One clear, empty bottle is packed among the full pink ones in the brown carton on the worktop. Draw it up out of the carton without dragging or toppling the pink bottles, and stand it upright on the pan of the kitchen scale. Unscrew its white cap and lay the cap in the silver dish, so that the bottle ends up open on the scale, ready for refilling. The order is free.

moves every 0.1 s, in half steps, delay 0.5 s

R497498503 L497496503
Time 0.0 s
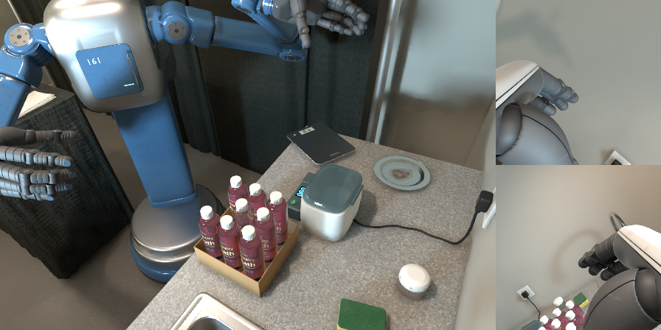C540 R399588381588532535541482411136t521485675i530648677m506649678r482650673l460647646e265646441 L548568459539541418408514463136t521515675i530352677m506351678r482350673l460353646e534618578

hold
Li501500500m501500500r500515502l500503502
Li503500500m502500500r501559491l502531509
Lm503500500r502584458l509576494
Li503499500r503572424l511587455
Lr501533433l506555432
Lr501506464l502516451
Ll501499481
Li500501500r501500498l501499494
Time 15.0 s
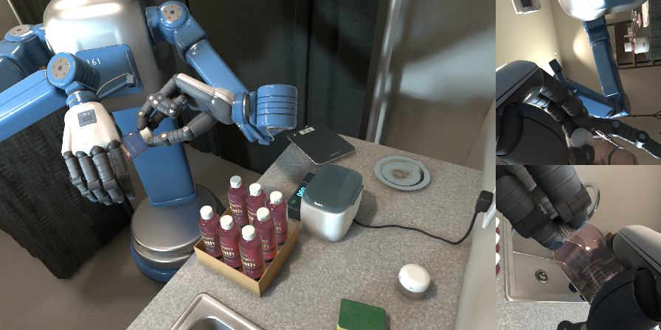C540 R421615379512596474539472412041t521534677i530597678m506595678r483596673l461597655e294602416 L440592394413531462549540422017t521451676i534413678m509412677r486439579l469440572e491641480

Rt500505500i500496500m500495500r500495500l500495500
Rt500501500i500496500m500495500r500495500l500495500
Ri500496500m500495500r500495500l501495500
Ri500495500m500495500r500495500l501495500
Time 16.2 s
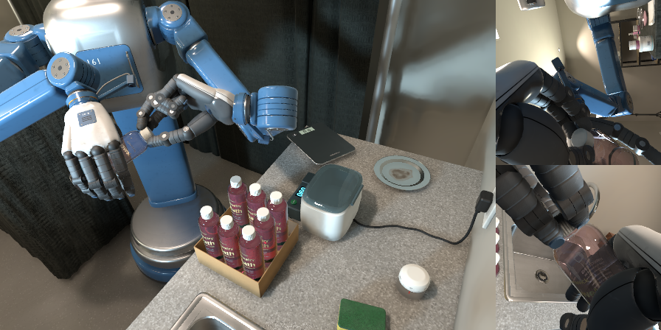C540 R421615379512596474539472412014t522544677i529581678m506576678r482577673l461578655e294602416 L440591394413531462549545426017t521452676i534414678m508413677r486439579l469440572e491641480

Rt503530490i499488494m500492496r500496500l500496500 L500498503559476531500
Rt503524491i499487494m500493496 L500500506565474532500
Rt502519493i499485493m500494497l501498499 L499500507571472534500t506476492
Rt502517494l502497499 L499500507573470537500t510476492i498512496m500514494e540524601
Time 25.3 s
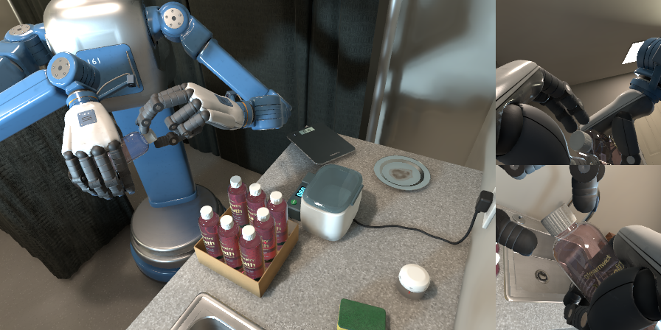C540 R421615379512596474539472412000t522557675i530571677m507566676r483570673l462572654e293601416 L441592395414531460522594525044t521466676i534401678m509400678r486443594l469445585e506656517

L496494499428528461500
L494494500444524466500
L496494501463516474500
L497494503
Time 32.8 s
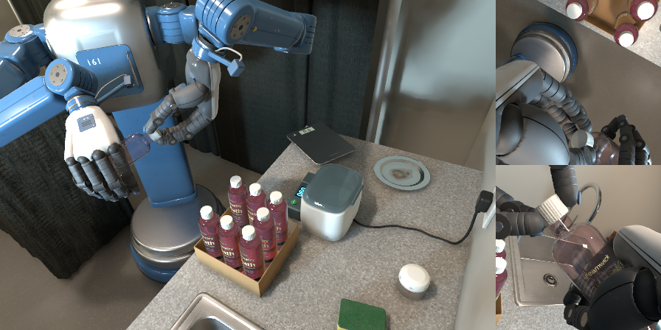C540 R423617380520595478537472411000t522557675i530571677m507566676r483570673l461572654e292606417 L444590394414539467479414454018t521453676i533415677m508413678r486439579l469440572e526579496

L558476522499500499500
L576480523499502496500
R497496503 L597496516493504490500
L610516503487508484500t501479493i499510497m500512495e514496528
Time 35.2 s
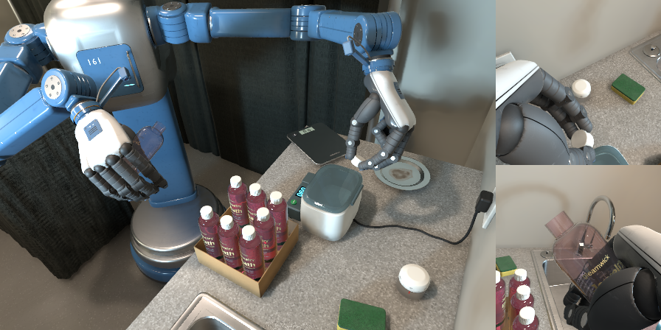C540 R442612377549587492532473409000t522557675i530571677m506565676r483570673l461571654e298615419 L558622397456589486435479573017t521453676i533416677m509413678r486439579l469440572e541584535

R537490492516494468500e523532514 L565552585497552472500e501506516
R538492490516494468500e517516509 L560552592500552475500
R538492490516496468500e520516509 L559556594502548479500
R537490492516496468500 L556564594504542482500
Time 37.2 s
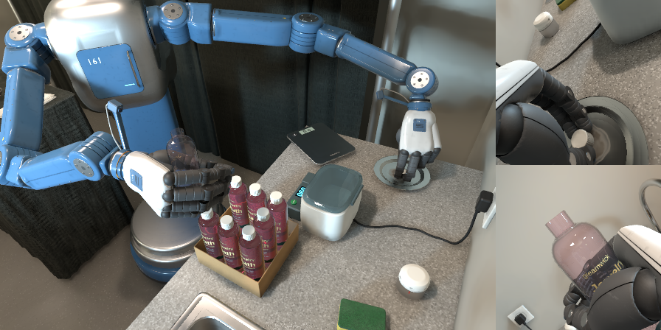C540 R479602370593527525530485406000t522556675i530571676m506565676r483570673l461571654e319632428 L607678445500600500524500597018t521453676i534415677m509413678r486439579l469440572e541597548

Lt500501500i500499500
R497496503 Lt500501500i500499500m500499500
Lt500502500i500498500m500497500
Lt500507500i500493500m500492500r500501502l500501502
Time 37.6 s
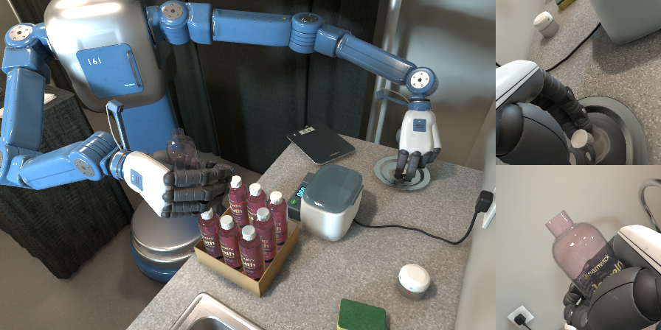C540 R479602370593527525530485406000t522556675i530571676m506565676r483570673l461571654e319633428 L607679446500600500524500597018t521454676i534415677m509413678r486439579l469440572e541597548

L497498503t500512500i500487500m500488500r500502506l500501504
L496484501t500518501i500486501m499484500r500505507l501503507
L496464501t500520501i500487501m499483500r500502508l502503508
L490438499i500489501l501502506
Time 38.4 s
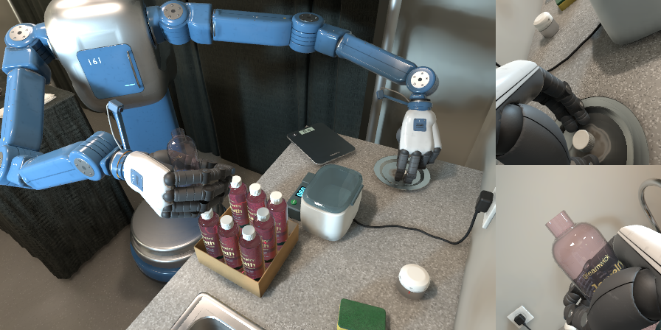C540 R479602370593527525530485406000t522556675i530571676m506565676r483570673l461571654e319633428 L607677445500600500524500597050t522469676i534399678m509397678r486443586l469443578e541597549

L428406453497494514500l501501501
L420418447497492520500m500499500
L415424446497490525500
L414430444496490527500
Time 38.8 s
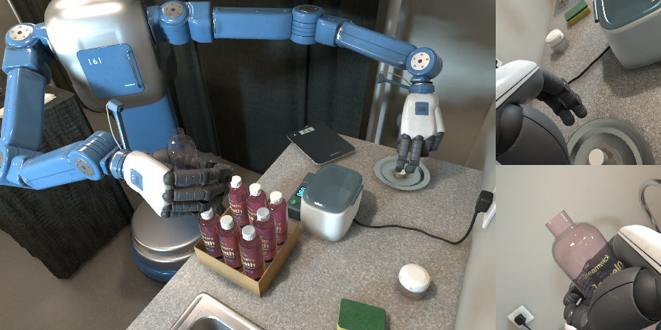C540 R479602370593527525530485406000t522556675i530571676m506565676r483570673l461571654e319633428 L603661443499600500523501597074t521481677i534386678m509386677r486443592l469444583e542591553

L413430443496490527500
L410432443497488528500
L410432443497488528500e499502462
L411432441497490528500e496502462
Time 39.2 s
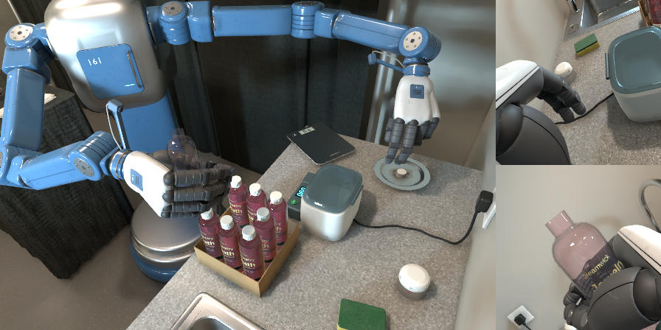C540 R479602370593527525530485406000t522556675i530571676m506565676r483570673l461571654e319633428 L587642432488599498518504598084t521486677i534381678m509381678r486443594l470445584e542587554

Rt501517494i499486494 L411432441497490528500e497498458
L410434443498490527500e496504456
L410434443498490527500e496504453
L411434444498490527500
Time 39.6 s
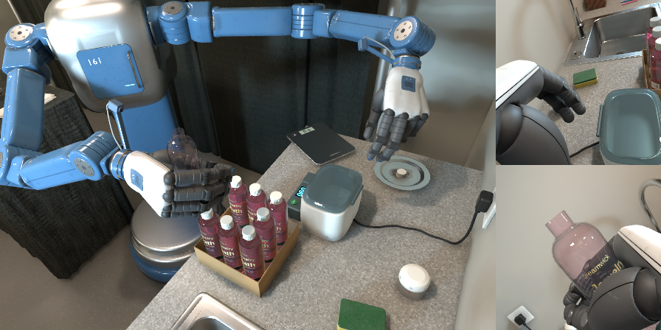C540 R479602370593527525530485406000t522556675i530571676m506565676r483570673l461571654e319633428 L568628420469595494508509599084t521486677i534381678m509381678r486443594l470445584e542587550

L410434443500490528500
L410434443500490528500
L408436441500492528500
L410434443501492527500
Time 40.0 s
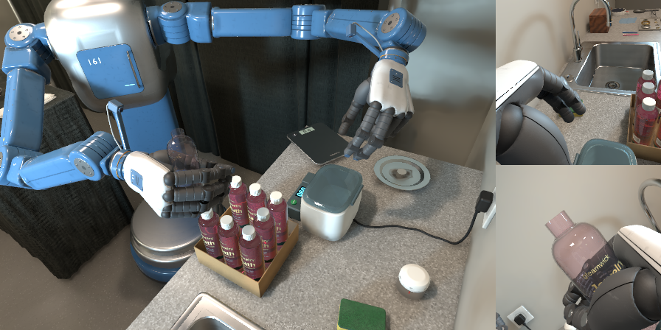C540 R479602370593527525530485406000t522557675i531570677m506565676r483570673l461571654e319633428 L549614407452587491499510599084t521486677i534381678m509381678r486443594l470445584e542586544

L410434443501492527500e488498448
L407438443501492527500
L403440444500492525500
L397450447501494521500
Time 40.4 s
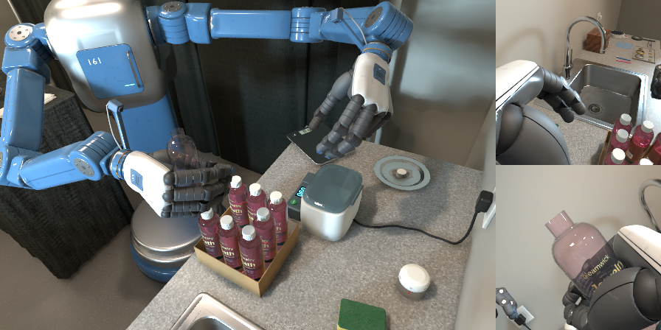C540 R479602370593527525530485406000t522557675i531570677m506565676r483570673l461571654e319633428 L530601394436576487490508599084t521486677i534381678m509381678r486443594l470445584e541587536

L391458450501496516500
L389478458500496511500e485502453
L387500471e489502469
L400512481
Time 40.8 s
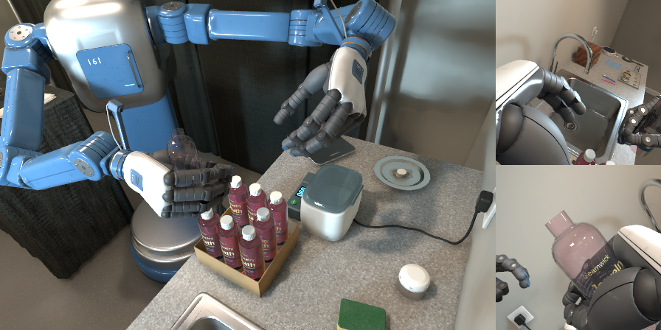C540 R479602370593527525530485406000t522557675i531570677m506565676r483570673l461571654e319633428 L510587382423562485484503599084t521486677i534381678m509381678r486443594l470445584e539586526

L414510487499498501500
L431508490
Rt502517495l504497499 L441506491
L451504493
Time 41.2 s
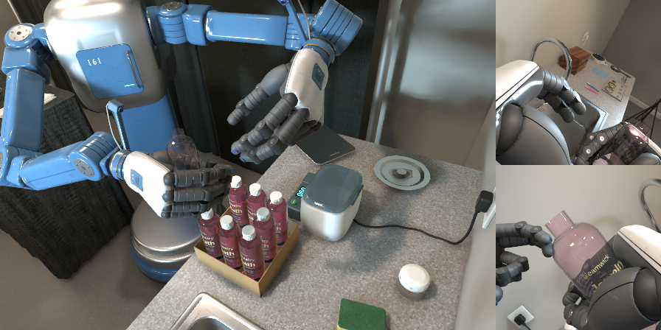C540 R479602370593527525530485406000t522557675i531570677m506565676r483570673l461571654e319633428 L488581371417554484481500598084t521486677i534381678m509381678r486443594l470445584e535586516

L456502495
L473498498
L487496501
hold
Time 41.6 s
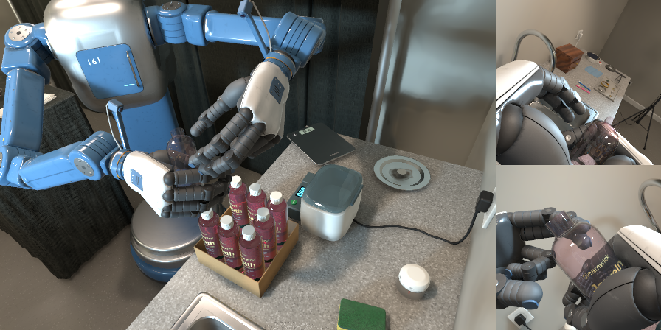C540 R479602370593527525530485406000t522557675i531570677m506565676r483570673l461571654e319633428 L471583368417553483480500598084t521486677i534381678m509381678r486443594l470445584e534587513

hold
Lt500498500i500501500m500501500
Lt500495500i500504500m500505500
Lt500492500i500508500m500508500
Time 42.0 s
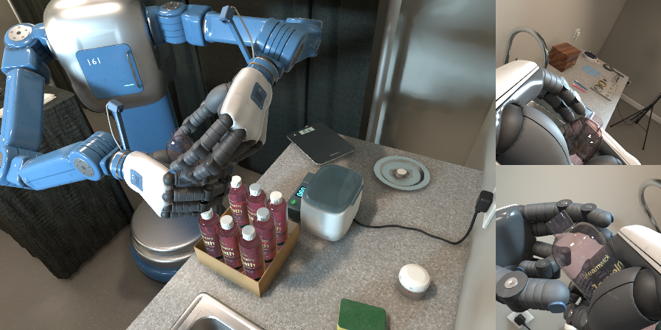C540 R479602370593527525530485406000t522556675i531570677m506565676r483570673l462571654e319633428 L464584366417553483480500598084t521486677i534381678m509380678r486443594l470445584e533587510

Lt500490500i500510500m500500499
Lt500489500i500511500
Lt500490500i500511500m499499499
Lt500491500i500511500
Lt500492500i500505500
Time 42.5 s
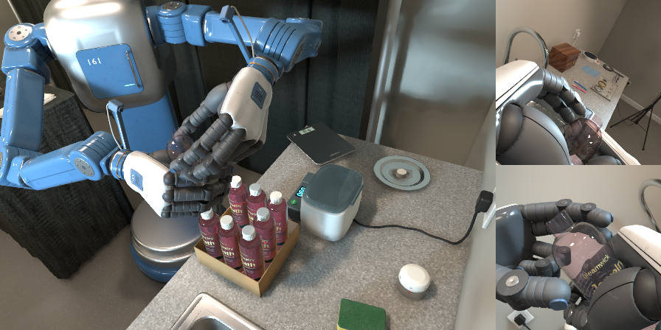C540 R479602370593527525530485406000t522556675i531570677m506565676r483570673l462571654e319633428 L464584366417553483480500598080t522483677i534383678m509381678r486443594l470445584e533587510

Lt500498500
Lt500496499i499505499m500504500r500500499l500500499
Lt501485496i498511498m500510499r500500496l500499497
Lt502473493i498516496m500515498l501499496
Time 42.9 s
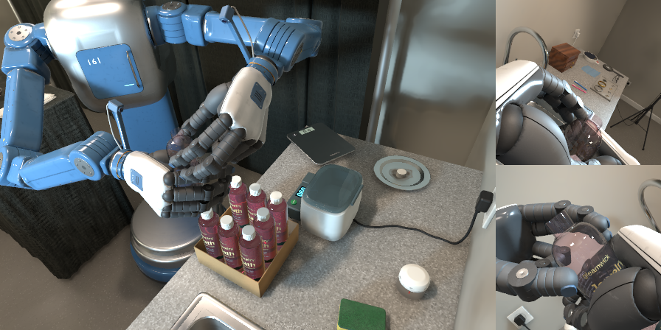C540 R479602370593527525529485406000t522556675i531570677m506565676r483570673l462571654e319633428 L464584367417553483480500598060t522471677i534397678m509381678r486443594l470445584e533587510

Rt502517494i497489495l502498498 Lt502473493r500500496l501499496
Lt502472493i498517496m500516497r500500496l501499496
R497496503500498500500 Lt502473493r500500496
Lr500499496l501499497
Rl500501500 Lm498512498r500499496l500499497
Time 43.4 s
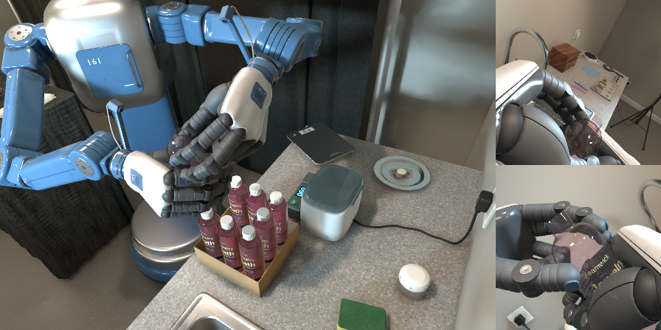C540 R479602370593527525529485406000t522557675i531570677m506565676r483570673l462571654e319633428 L464584366417553483480500598055t522467676i534401678m509382678r486443591l470444582e533587510

Rt502514495i500486494 Lt504472493i498522495m499503501r500499496l500499497
Rt501506498i500494498m500499499 Lr499499496l500499497
R496496504t500499500i499500500m500501500l500499500 L496498501
Ri499501500r500501500l500499500 Lt505472492r499498498l500499498
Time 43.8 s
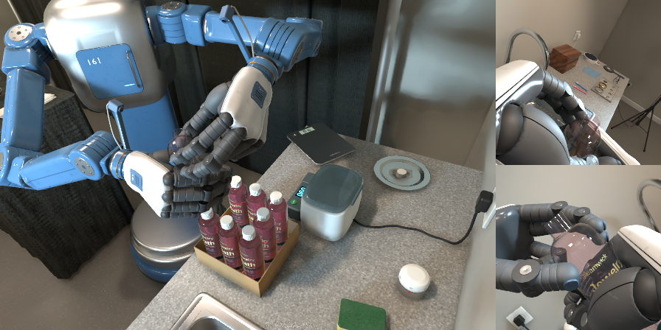C540 R479602369593527524529486405000t522557675i529572677m506565676r483570673l464570653e319633428 L464583366417553482479501598050t520465676i534401678m510387676r486443587l470443578e533587510

Ri499501500m500501500r500502500l500501500
Rt500499500i500501500m500501500
Rt500498500i500502500m500503500r500503500l499503500 Lt504474493m500501500r500498498l500500499
Rt499493501i500508500m500508501r500507500l499508501
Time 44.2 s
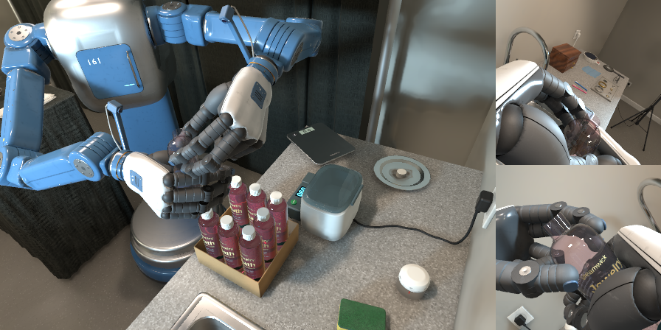C540 R479602369593526525529486405000t522556675i530572677m506565676r483570673l463571653e319633428 L464584367417553482479500598045t520464676i535400679m509395676r486442582l470441574e533587510

Rt499486501i501514500m500513501r500514500l499512501
Rt499485502i501518500m500520502r500511499l499517502 Le492518483
Rt500486501i502519499m500514500r500514500 Lt506475493i496522494m499501500e489534480
Rt500488501i501520499m500514501r500511500l500513501 Le485548476
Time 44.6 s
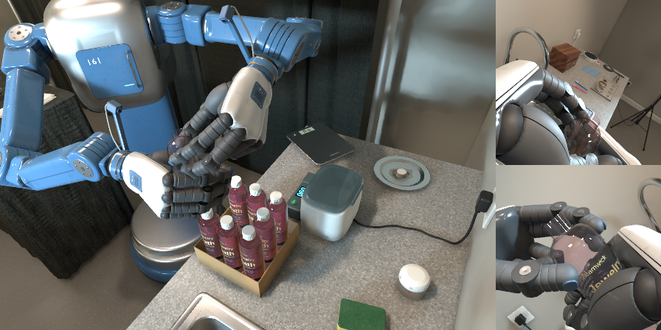C540 R479602369593527525530486406000t522555675i528575677m506567676r483572673l463572653e319633428 L464584367417553483480500598045t521464676i535400679m509395677r486440580l469441573e533587510

Rt500488500i501520499m499515501r500512500l500513500 Le482552473
Rt500488500i501518499m499516501r500513500l500514500 Le482548476
Rt500488500i500516499m500515500r500514500l499516500 Lt507474493i496524494m500502500e479550473
Rt500488500i500513500m500512500r500514500l499514500 Le476550470
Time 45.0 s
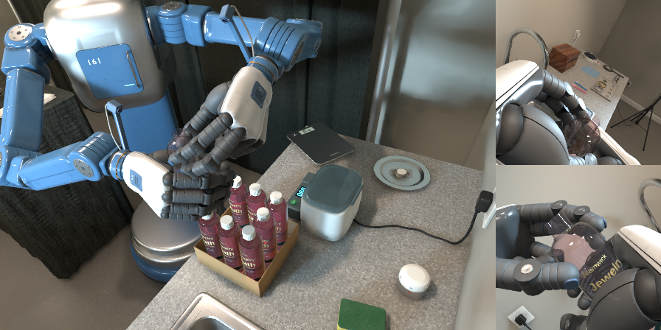C540 R479602370593527525530486406025t521540676i529590677m506584677r483585672l462587654e319633428 L464583367417553483480500598045t519463676i536400679m509394677r486439579l469441572e533588510

Rt500489500i500512500m500511500r500513500l499513500 Le473552467
Rt500489500i500508501m500511500r500512500l500511500 Le470552467
Rt500490500i499500502m500511500r500511500l501507501 Le468554467
Ri499495502m500507500 Le465550464
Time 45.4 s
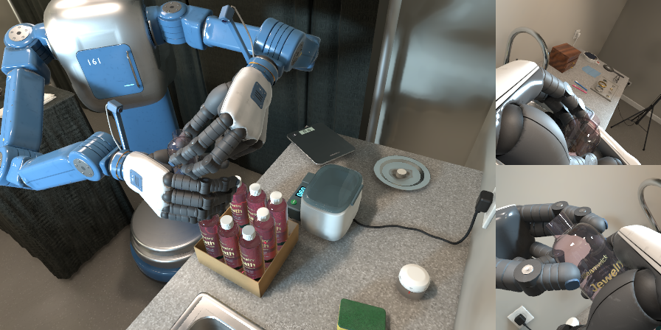C540 R479602370593527525530486406061t521526677i531615676m505602678r482601672l462604655e319633428 L464584367417553483479500598045t520463676i535399679m509394677r486439579l469441572e530597507

Rt500498500l500502500 Lt507475493e463548463
Rt500501500i500496501l499503499 Le459548462
Rt500502500i500498500 Le455548457
Rt500503500 Le455544460
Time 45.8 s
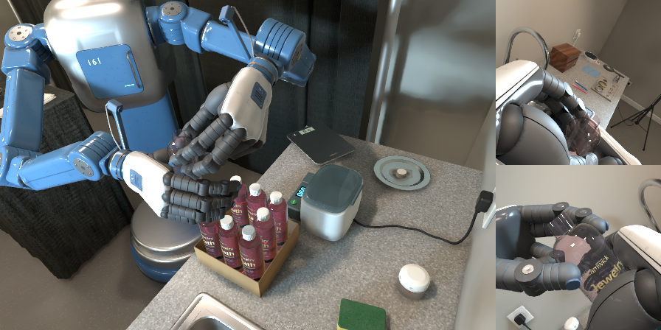C540 R479602370593527525530485406090t521512677i531629676m506617678r482618672l461621655e319633428 L464584367417553483480500598045t521463676i534399679m509394677r486439579l469441572e526607503

hold
hold
Lt504475493m500500499
hold
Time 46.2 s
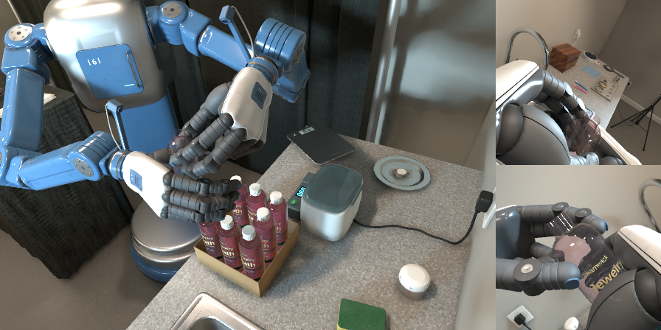C540 R479602370593527525530485406093t521508677i530623678m506622678r482623672l461625655e319632428 L464584367417553483479500598045t522463676i534399679m509394677r486439579l469441572e520617498

hold
R477498497 L513494507
R456496490 L532490513t506474493i497525493m500501500
R434494481 L555488522
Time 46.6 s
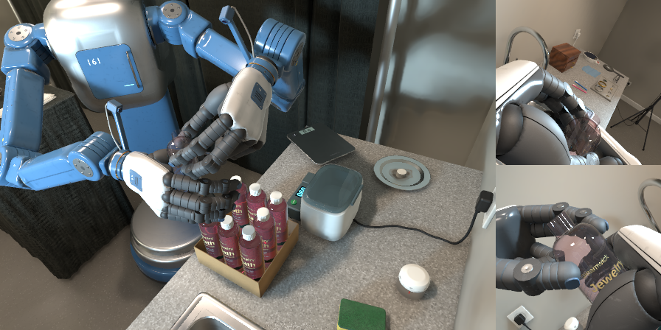C540 R479602370593527525530486406090t521511677i530622678m506622678r482623672l461626655e319632428 L464584367417553483480500598045t522463676i534399679m509394677r486439579l469441572e515623494

R421492480e441496491 L568490532500498500500
R407488474e429494491 L586498547501494499500
R400482473e424488491 L593506560501490499500
R405476473 L597514570501484496500
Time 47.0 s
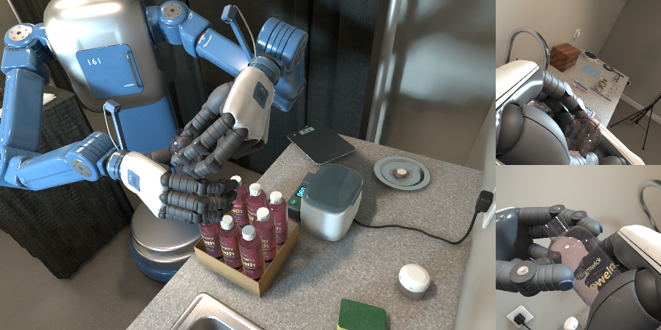C540 R477602369593527525530485406090t521511677i530622678m506622678r482623672l461626655e318632428 L466584367417553483480500598046t521463676i534399679m509394676r486439579l469441572e515622494

R418474480 L597522576503478494500
R438476485 L596524580504472493500
R456480490 L591524578504468493500
R477490494 L583522573504470493500
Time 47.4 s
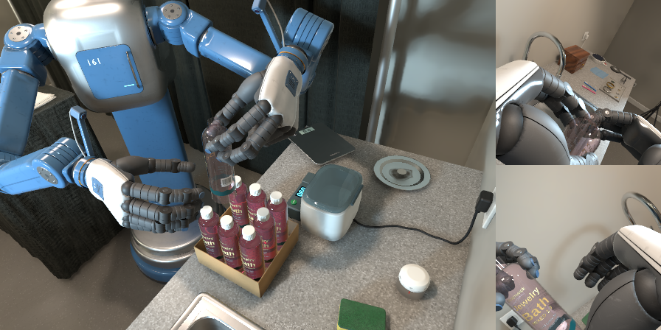C540 R460601363593527524529485405090t521511677i530622678m506622678r482623672l461626655e305633426 L482583374418554481477500597045t521463676i535399679m509394676r486439579l469441572e520621501

L572522567504474496500e518494589
L562522563503476497500e501520564
L555522564503476497500e481558538
R496498501 L551522568503476497500e465584515
